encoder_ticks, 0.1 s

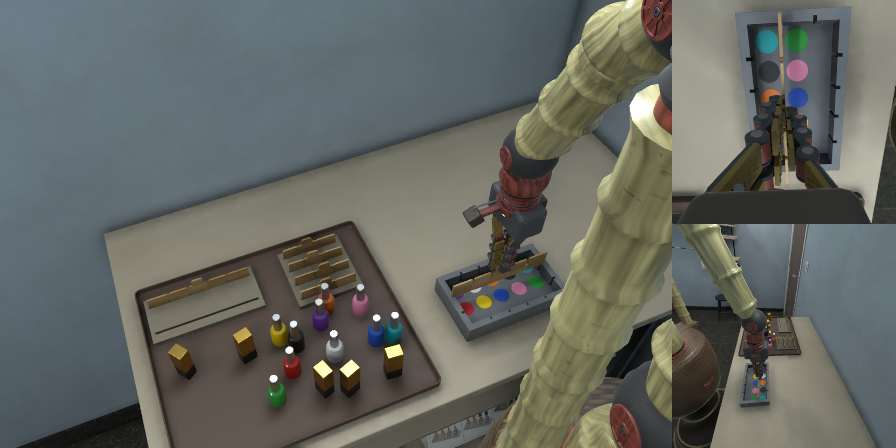R joints -10 6 35 115 -5 24 83, 447 63 96, 3 -3 -100, -93 -36 -1, 2. Torso joints 254. Base. Camera -234 344 1011, 65 2 -76, -1 -100 -3
1937,2111,2443,3351,1992,2320,2996,2,254,0,0,2048

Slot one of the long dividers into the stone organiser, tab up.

1940,2112,2443,3351,2003,2319,2984,0,254,0,0,2048
